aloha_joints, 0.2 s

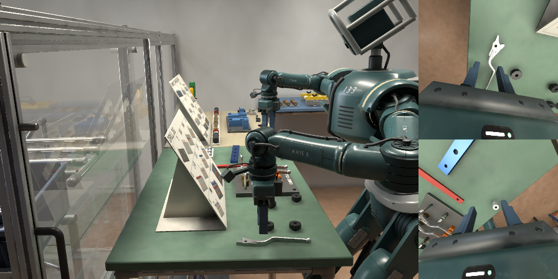R joints 100 96 -89 128 -85 99 66, 301 -399 136, 1 -1 -100, -55 -84 0, 56. L joints 68 70 -69 111 83 -93 -142, 409 341 59, 0 1 -100, -3 -100 -1, 38. Torso joints 370. Base. Camera 505 1224 493, 3 -97 -24, -100 -2 -4
[1.183, 1.230, -1.205, 1.946, 1.447, -1.623, -2.487, 0.34, 1.741, 1.671, -1.548, 2.231, -1.478, 1.728, 1.147, 0.51, 0.370, 0.000, 0.000, 0.000]

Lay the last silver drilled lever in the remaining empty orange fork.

[1.165, 1.221, -1.214, 1.941, 1.429, -1.601, -2.483, 0.34, 1.741, 1.671, -1.548, 2.231, -1.478, 1.728, 1.148, 0.51, 0.370, 0.000, 0.000, 0.000]
